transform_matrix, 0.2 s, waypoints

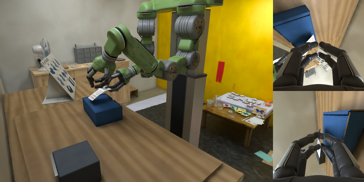R 489 32 151, 94 4 -33, -33 0 -94, 0, tips 20 -6 145, 18 2 144, -18 9 147, -18 -1 143. L 574 131 211, 27 -56 -78, 91 -12 40, 1, tips 18 9 146, 18 -9 145, -18 -9 146, -18 9 146. Base. Camera 784 884 442, -46 -82 -34, -87 50 -2
right matrix: 0.032 -0.334 0.942 0.489 -0.999 0.004 0.035 0.032 -0.015 -0.943 -0.333 0.151; gripper: 0.000; thumb: 0.020 -0.006 0.145; index: 0.018 0.002 0.144; middle: -0.018 0.009 0.147; ring: -0.018 -0.001 0.143
left matrix: 0.316 0.908 0.275 0.574 0.820 -0.116 -0.560 0.131 -0.477 0.402 -0.781 0.211; gripper: 0.001; thumb: 0.018 0.009 0.146; index: 0.018 -0.009 0.145; middle: -0.018 -0.009 0.146; ring: -0.018 0.009 0.146
base: 0.000 0.000 0.000

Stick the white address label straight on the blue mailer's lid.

right matrix: 0.008 -0.315 0.949 0.489 -1.000 -0.004 0.008 0.030 0.001 -0.949 -0.315 0.148; thumb: 0.019 0.003 0.141; index: 0.018 -0.009 0.138; middle: -0.018 -0.010 0.137; ring: -0.018 0.009 0.138
left matrix: 0.148 0.965 0.217 0.589 0.948 -0.076 -0.308 0.101 -0.281 0.251 -0.926 0.188; gripper: 0.000; thumb: 0.018 0.011 0.147; index: 0.018 -0.011 0.146; middle: -0.018 -0.011 0.147; ring: -0.018 0.011 0.147
